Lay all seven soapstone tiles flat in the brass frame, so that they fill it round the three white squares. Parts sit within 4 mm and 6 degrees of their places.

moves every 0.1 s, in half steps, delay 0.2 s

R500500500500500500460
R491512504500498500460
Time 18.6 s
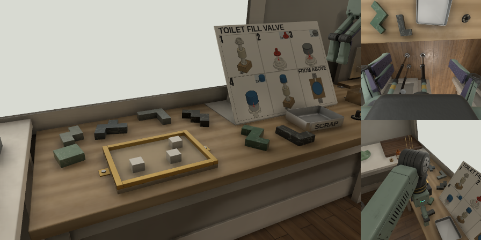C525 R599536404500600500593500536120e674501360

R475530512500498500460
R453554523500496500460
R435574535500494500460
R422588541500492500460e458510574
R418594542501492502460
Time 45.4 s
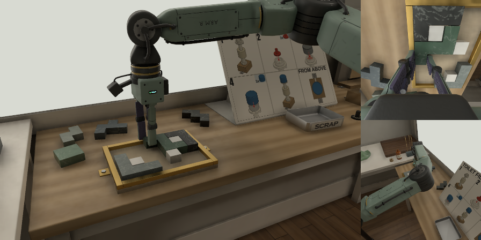C525 R482579399500600500541500409026e572514407

hold
R500498500
hold
hold
hold
R500500500500500500514
R500500500500500500509
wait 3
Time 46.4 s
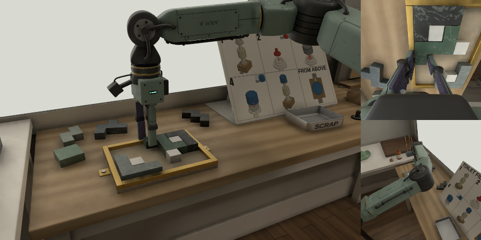C525 R482579399500600500541500409035e572514407

hold
R500482500500500500537
R499464498500502500500
R492454488500510500500
R483458475500522500500
R468466453500538500500
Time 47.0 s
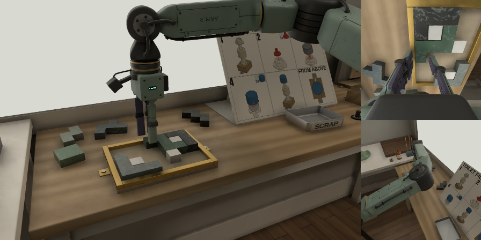C525 R482576399500600500540500409041e572512406

R456478433500552500500e449500478
R448490421500560500500e437510475
R447500419500562500500
R453504427500556500500
R462506441500546500500
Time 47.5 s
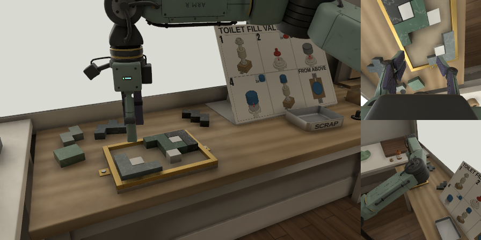C525 R473568386500600500505500400073e562510401

R472504456500530500500
R481502471500516500500
R490500485
hold
hold
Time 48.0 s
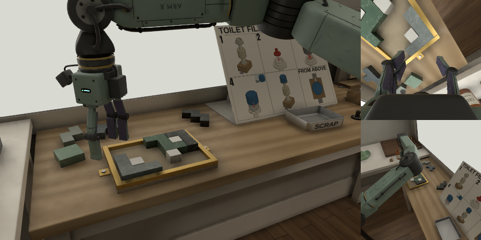C525 R464569372501600500470501405073e551509394

R500500500
B501500500
B509503500
B523507500
B538512499
B548515499
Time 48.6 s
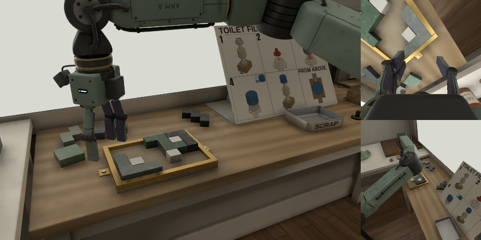C525 R463569371500600500469500405073e550509395

B551517499
B546515500
B534511500
B517505500
hold
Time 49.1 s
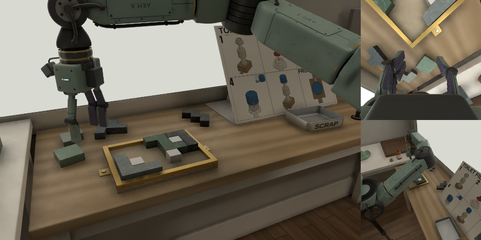C525 R447569391501600500469500405073e535509414

hold
hold
hold
hold
hold
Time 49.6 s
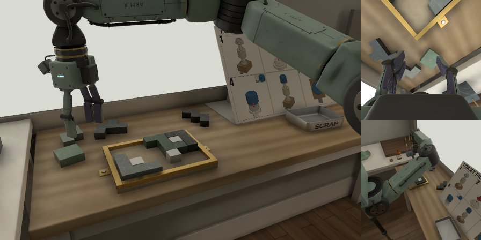C525 R445569394500600500469500405073e532509417

R495500494500514500500
R489500487500532500500
R483500479500550500500
R479500475500560500500e476512487
R478502473500560500500e477518489
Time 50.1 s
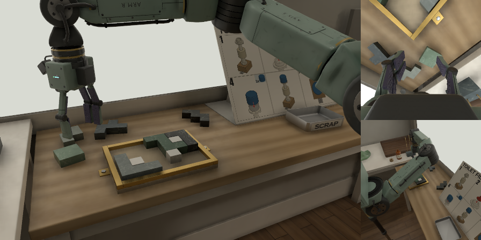C525 R443569393500600500455500411073e531508416

R481504476500552500500e480510487
R486500480501536502500
R488500484501520502500
hold
R496502497
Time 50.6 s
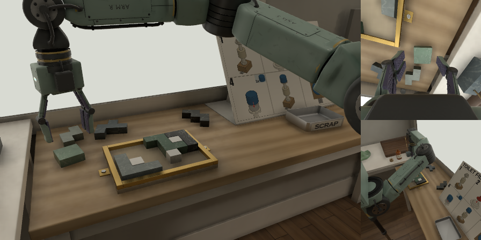C525 R439569387500600500421500438073e526510413

R500500500500500500500
hold
R500502500
R500516500
R500532500
R500544500
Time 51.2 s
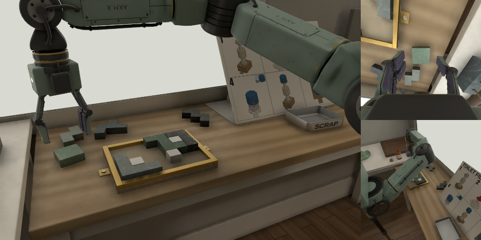C525 R438570386500600500420500440073e525510412

R500546500499498498500
R500540500
R500532500500500500500
R502518499
hold
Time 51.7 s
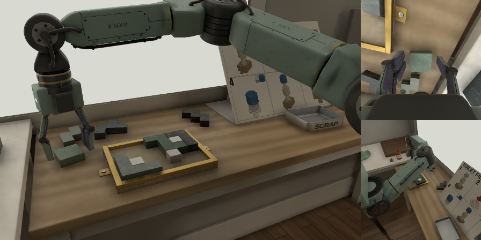C525 R438580386501600500421500439073e524515413

hold
hold
R500500500500500500471
hold
hold
hold
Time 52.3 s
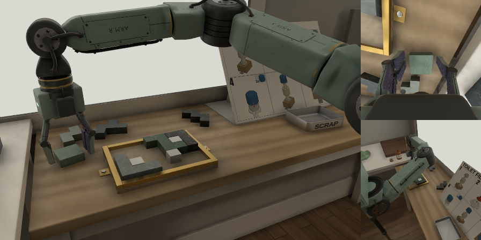C525 R438582386500600500420500440070e524515413

hold
hold
hold
hold
hold
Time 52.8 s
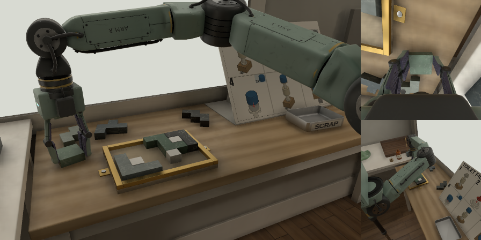C525 R438582386500600500420500440054e524515413

hold
R500476500
R504450500
R528424497500504500500
R558418496500508500500e547464524
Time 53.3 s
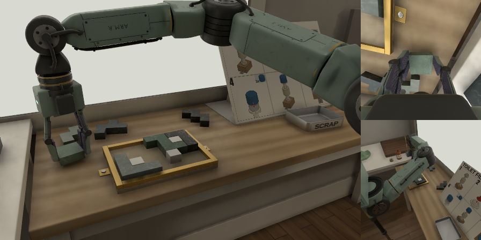C525 R438579386500600500420500440054e524515413

R592438492500510500500e573476544
R614472491500512500500e583500555
R627492491499512498500e594512559
R630500492499512498500e596508551
R632504491499512498500
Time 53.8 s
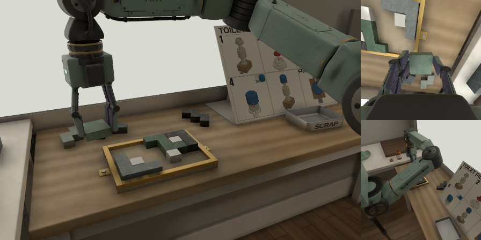C525 R459565384499600501416499446054e538508421

R631504489498512496500
R628504488498510496500
R624506490499510498500
R612514492499510498500
R588520492499508498500e572514509
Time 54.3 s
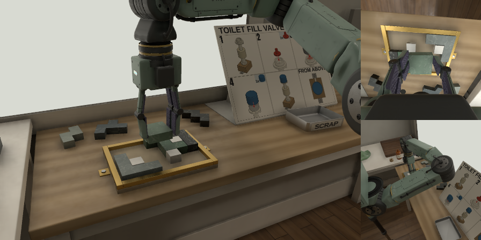C525 R492566382499600500411500455054e565507431

R555528495498506496500e542520508
R530530497499504498500e521516505
R511520499e505506502
hold
hold
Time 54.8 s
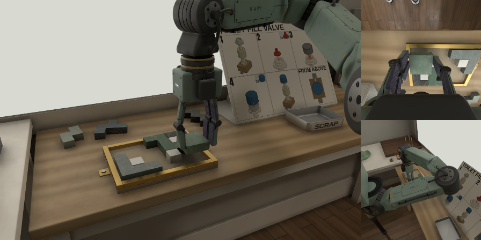C525 R509572381500600500408500460054e582510434

hold
R499502498
R500506500
R500510500
R500510500
R502510499
R502510499
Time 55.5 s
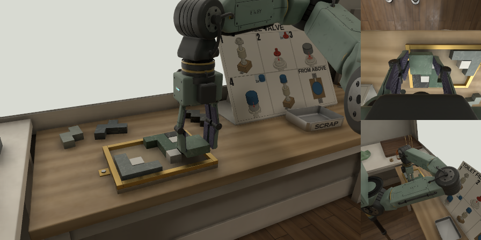C525 R509574381500600500408500460054e582510434

R500510500
R498510501
R500510500
R500510500
R500510500
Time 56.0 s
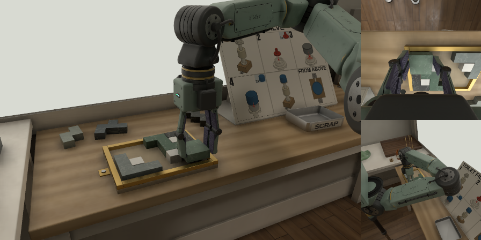C525 R509577381500600500408500460054e582511434

R500510500
R500508500
hold
hold
R500502500500500500514
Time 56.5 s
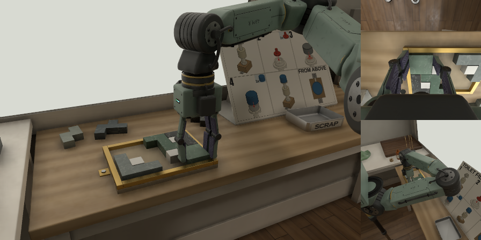C525 R509580381500600500408500460054e581512435

R500502500500500500509
hold
hold
hold
hold
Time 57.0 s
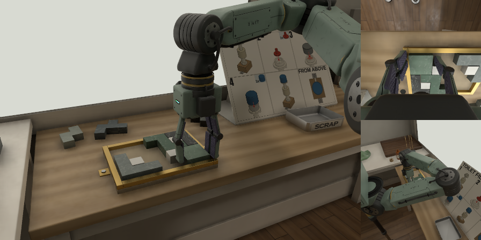C525 R509580381500600500408500460063e581512435

R500476500500500500510
R502454508
R503444538500510500500
R508448574500520500500
R510466602500526500500e567506496
R512486619500528500500
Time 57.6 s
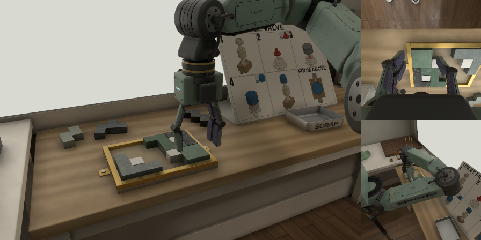C525 R509572384500600500407500462074e585510434

R513502625500528500500
R513506625502528499500
R514506624502530499500
R513506621502528499500
R510506606502524499500e516514501
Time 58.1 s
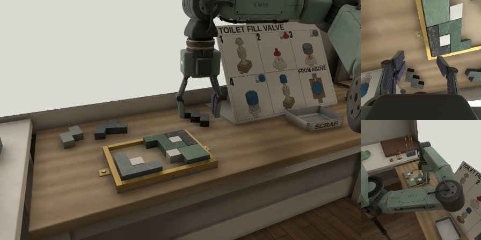C525 R512568413500600499401500486073e601512432

R508506588503520501500
R505506564503514501500
R504502545502508499500
R502502521502504499500
hold
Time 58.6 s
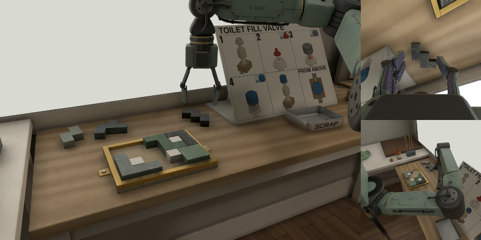C525 R515569439500600499400500506073e605515432

hold
hold
hold
R500516500
R500532500
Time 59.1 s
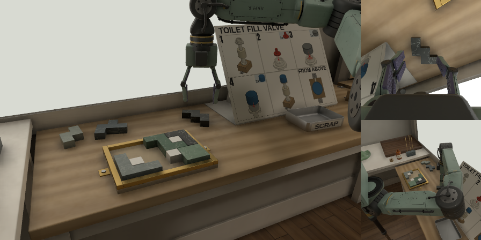C525 R515570441500600500400500508073e605515432

R500544500
R502546499
R502542499
R500532500
R500516500
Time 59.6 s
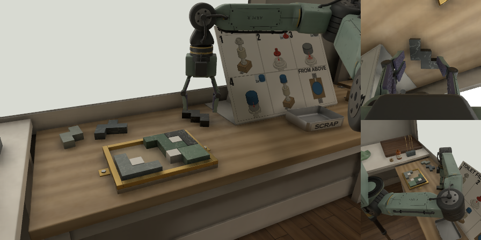C525 R515578441500600500400500508073e605519433

hold
R500500500
hold
R500500500500500500470
hold
hold
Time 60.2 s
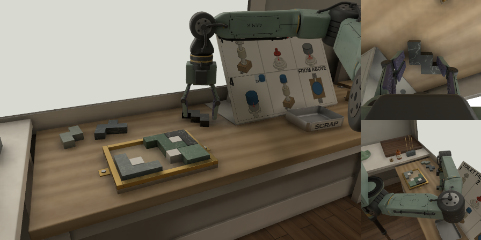C525 R515582441500600500400500508073e605521434

hold
hold
hold
hold
hold
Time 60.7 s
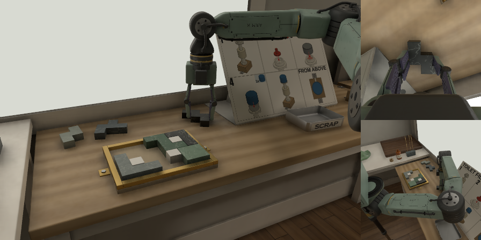C525 R515582441500600500400500508055e605521434

hold
hold
R500476500
R499454498500498500500
R496448497500486500500
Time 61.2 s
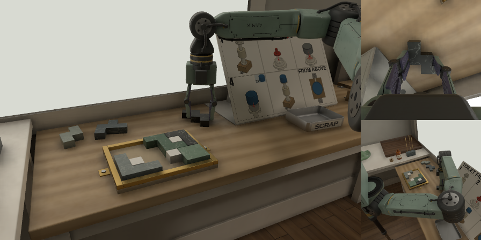C525 R515582441500600500400500508055e605521434

R496456496500470500500
R488460488500450500500
R480460478500436500500
R473464469500428500500e475506508
R471476463500428500500
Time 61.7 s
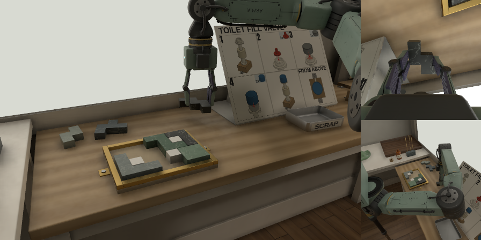C525 R513570440500600500402500480054e604516433

R466486459500426500500
R464490458500426500500
R464496458500426500500
R464500458498426501500
R464500458498426501500
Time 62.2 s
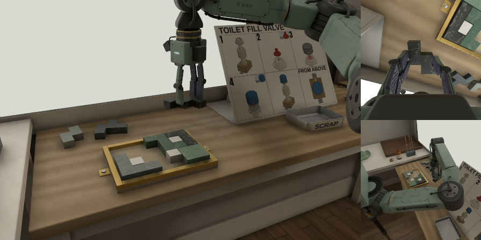C525 R505565429500600500435500424054e595518435

R464500458500426500500e459496502
R466500459500428500500e463482498
R465500457500428500500e462490499
R464500458499426503500
R464500458499428503500
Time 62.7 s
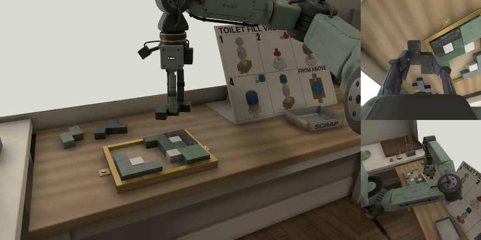C525 R496565418501600500497500400054e584518436

R464500458498428501500
R464500458500426500500
R464500460500426500500e454494493
R466500459500428500500e459480489
R465500457500428500500e454488489
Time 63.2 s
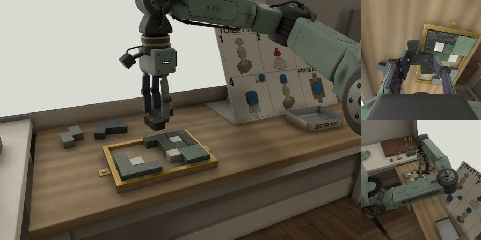C525 R486566407500600500560500420054e572520436

R464500458499426503500
R464502460498426501500
R464502460500426500500
R466506459501428502500
R466510459501428502500
